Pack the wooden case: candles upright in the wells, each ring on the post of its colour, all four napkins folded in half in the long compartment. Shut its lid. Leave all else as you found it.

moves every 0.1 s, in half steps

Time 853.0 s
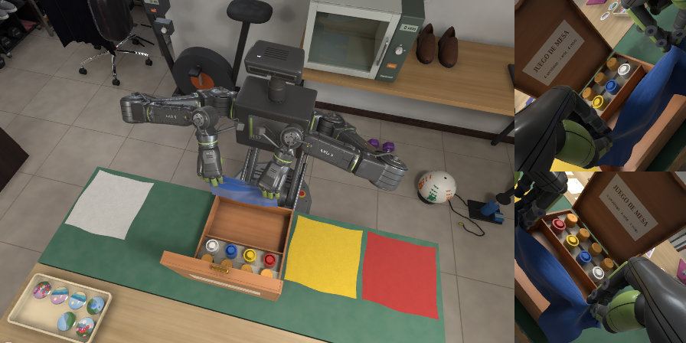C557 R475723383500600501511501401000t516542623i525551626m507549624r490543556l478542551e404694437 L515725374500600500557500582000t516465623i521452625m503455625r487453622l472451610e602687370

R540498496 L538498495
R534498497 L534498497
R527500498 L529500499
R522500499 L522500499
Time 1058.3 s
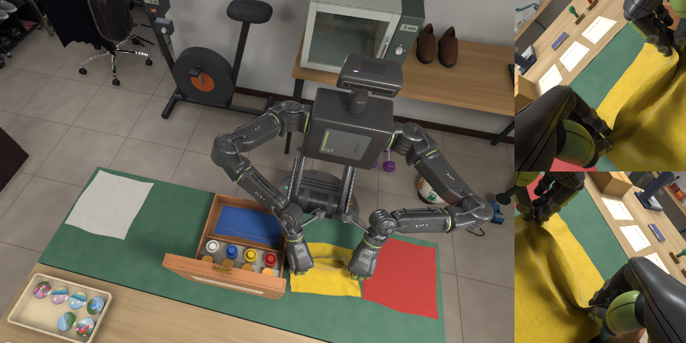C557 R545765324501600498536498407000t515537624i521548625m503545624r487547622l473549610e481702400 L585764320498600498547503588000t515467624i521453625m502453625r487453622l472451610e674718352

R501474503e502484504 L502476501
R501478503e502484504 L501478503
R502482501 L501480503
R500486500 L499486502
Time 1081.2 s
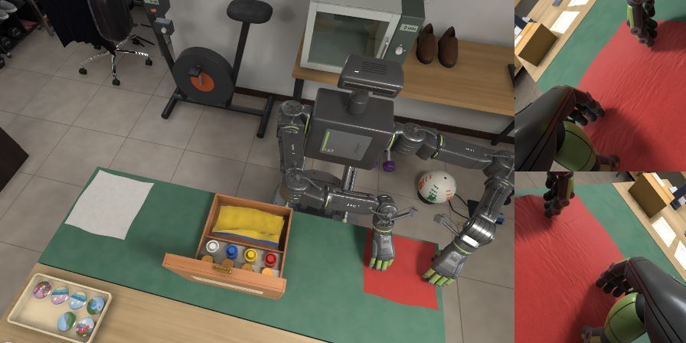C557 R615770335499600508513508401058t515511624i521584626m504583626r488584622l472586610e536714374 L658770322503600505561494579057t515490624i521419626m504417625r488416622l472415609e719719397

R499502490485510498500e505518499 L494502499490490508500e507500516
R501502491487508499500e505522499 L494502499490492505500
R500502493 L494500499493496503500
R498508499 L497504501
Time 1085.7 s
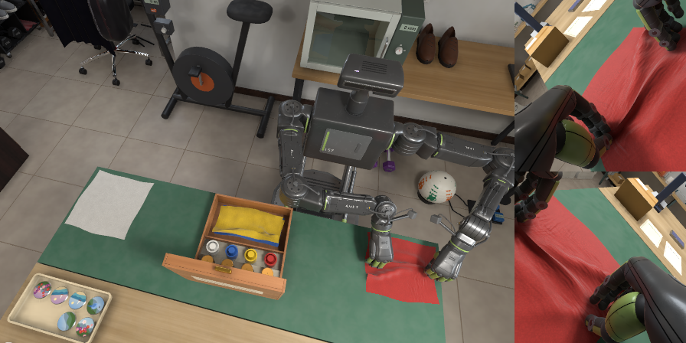C557 R615772332500600498507498400020t515525624i521560626m504560626r487561622l470561610e536723374 L657772321498600498557503582000t517462622i520449624m507455625r487453621l472451609e720719400

R499492502t499485500i500524499m500525500r500525500 L499498502i499515493
R499488502t500486499i500513499m500513499l501512499 L499496502t502476489i500516493
R501486503500498500500t500496500r501503499l502507499 L499496502
R499486502t500501500 L499494502
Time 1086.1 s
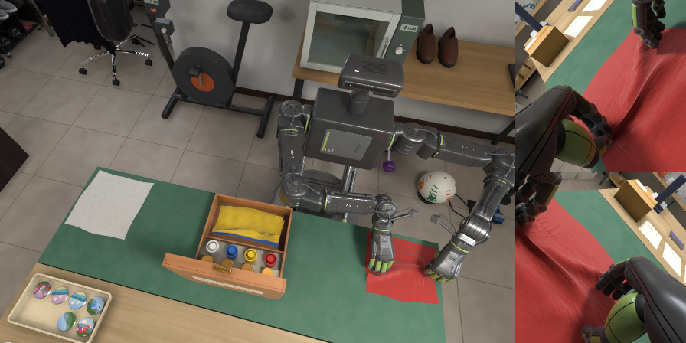C557 R615770333500600498507498400053t515511624i521579625m504579625r487579622l472580610e536722374 L657772321498600499557502582000t518462622i522450625m507454625r487453621l472451609e720719400

R500486500502498501500t500503500 L499492502
R501486498503496499500 L499490502
R500488500503496499500 L499490502
R500492500 L499488502
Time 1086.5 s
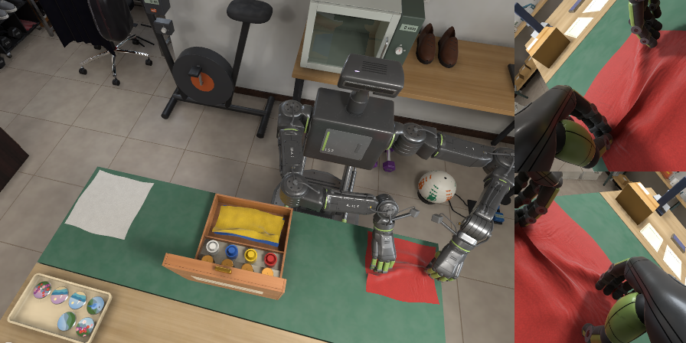C557 R615768332500600500510500400050t515514624i521579625m504579625r487580622l473582609e536721373 L657770321498600499557503582000t518462622i522450625m507454625r487453621l472451609e720719400

R499496502502498501500 L499488502
L499488502
R499498502 L499488502
L498488503
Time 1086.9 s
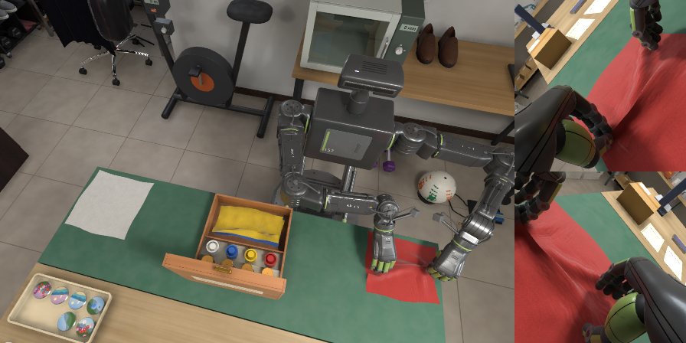C557 R615768332499600500510500401050t515514624i521579625m504579625r487580622l473582609e536720373 L657768321498600498557503582000t518462622i522450625m507454625r487453621l472451609e720719400

L498488503
L499490502
L499492502
L497492501
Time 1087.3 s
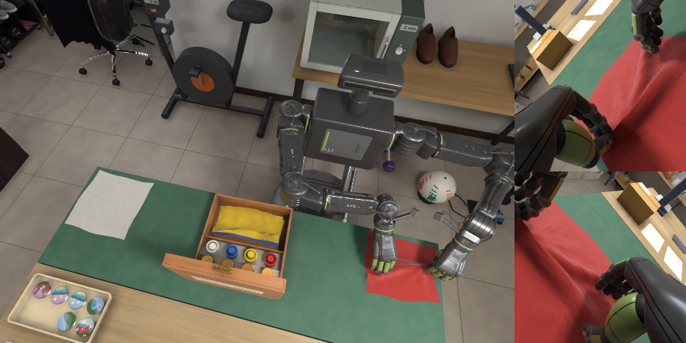C557 R615768332499600500510500401050t515514624i521579625m504579625r487580622l473582609e536720373 L657767321498600498557503582000t518462622i522450625m507454625r487453621l472451609e720718400

hold
L499496502
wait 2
R490500497507500500500t500498500i500503500m500502500r500503500l500503500
R484504492512498500500t500494500i500506500m500506500r500506500
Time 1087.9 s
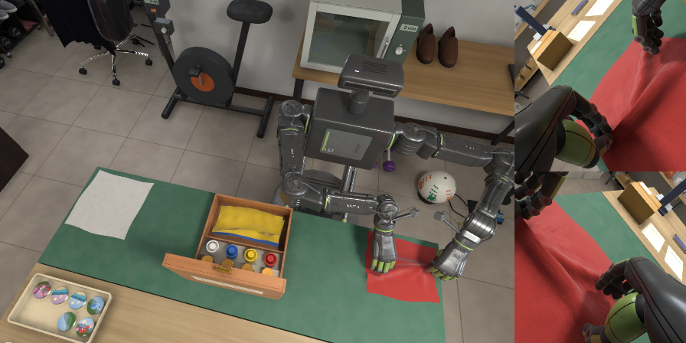C557 R615768332499600502511503401051t515514624i521580625m504580625r487580622l473583609e536721373 L657766321498600498557503582000t518462622i522450625m507454625r487453621l472451609e720718400

R485506491512498500500
R491504495509498501500l500502500
R494504499l500502500
R497506501l500502500
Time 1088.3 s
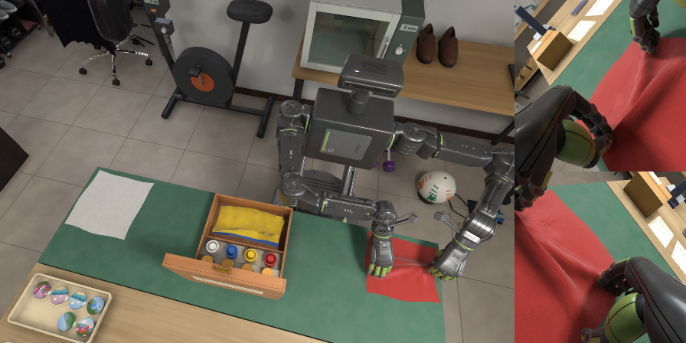C557 R613770331499600509512509401062t515508624i521585625m504585625r487586622l472586609e535722374 L657766321498600499557503582000t518462622i522450625m507454625r487453621l472451609e720718400

R497506501500500500500l500502500
R499506502l500501500
R499508502
R499506502e503496499
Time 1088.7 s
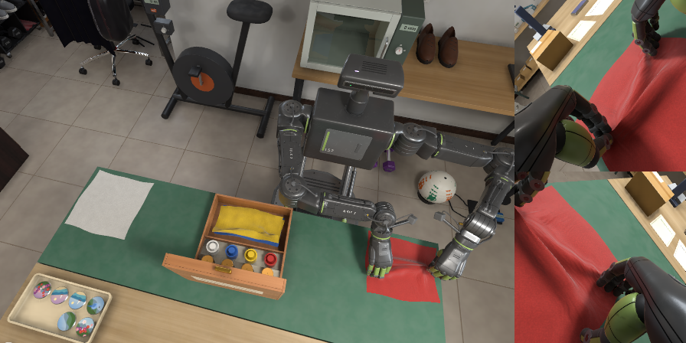C557 R612772330499600509512509401062t515508624i521585625m504585625r487586622l472588609e535723374 L657766321498600499557503582000t518462622i522450625m507454625r487453621l472451609e720718400

R500504504
Ri500501500
R500504507
R501504510m500500501
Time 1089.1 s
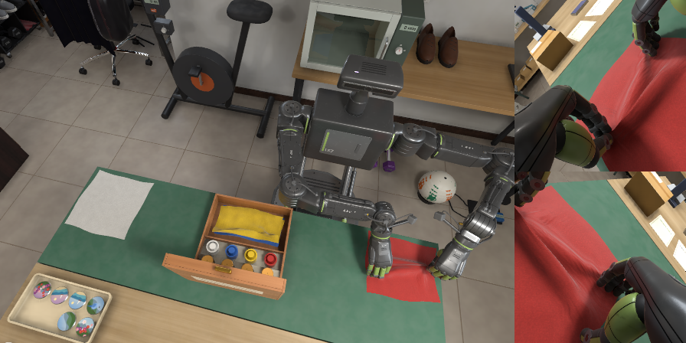C557 R613772331499600508512509401063t515508624i521585625m504586625r487586622l472588609e535722374 L657766321498600498557503582000t518462622i522450625m507454625r487453621l472451609e720719400

R502504513
R502504515
R503504518
R504504521m502495500
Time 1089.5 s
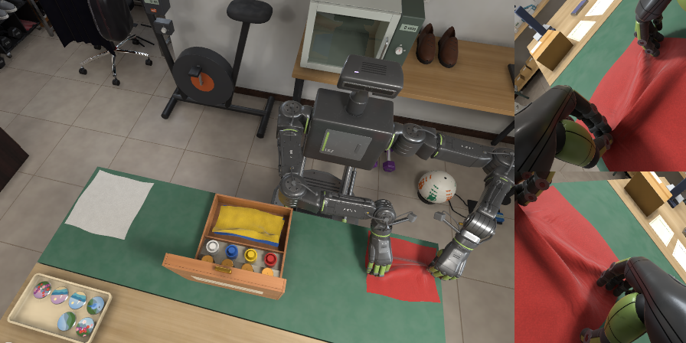C557 R613772332499600508511508401065t515508624i521586625m503590625r487586622l472588609e535722374 L657766321498600498557503582000t518462622i522450625m507454625r487453621l472451609e720719400

R504504521m502493500
R504504521m502493500
R505504519m501493500
R505504519m501493500
